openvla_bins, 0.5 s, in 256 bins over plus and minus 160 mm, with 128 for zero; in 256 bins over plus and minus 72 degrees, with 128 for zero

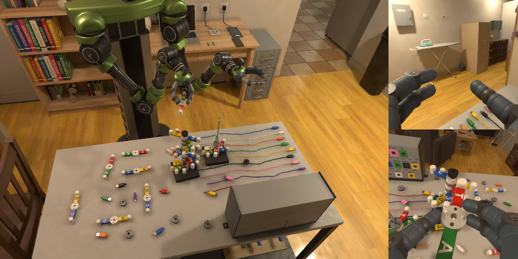R -52 -132 1177, 2 97 -24, -96 -5 -29, 28, tips 0 -24 146, 12 20 146, -12 23 147. L 333 -255 1289, 92 31 -24, -39 75 -54, 43, tips 0 31 145, 12 -30 146, -12 -30 146. Base. Camera 1837, 2 -70 -72

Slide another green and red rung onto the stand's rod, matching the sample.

202 153 127 129 96 95 24 128 128 128 128 127 128 128 128 128 128 128 128 128 128 128 88 128 128 128 128 128 128 128 128 128 128 128 128
